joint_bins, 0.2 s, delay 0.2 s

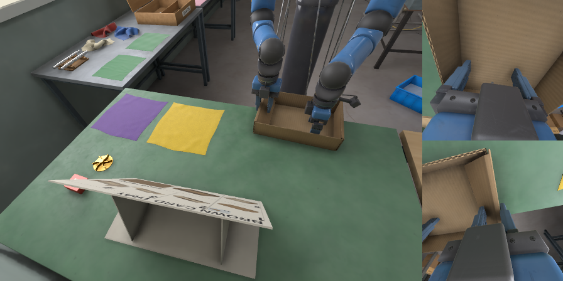R joints -14 -2 103 0 -100 17, 414 -130 52, 1 1 -100, -6 -100 -1, 33. L joints -23 8 84 0 -93 -69, 452 57 15, 0 1 -100, -100 5 0, 94. Torso joints 751. Base. Camera 1029 -95 578, -59 -27 -76, -32 94 -9

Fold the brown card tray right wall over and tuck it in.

128 129 124 128 131 128 89 128 128 127 128 128 128 255 128 128 128 128
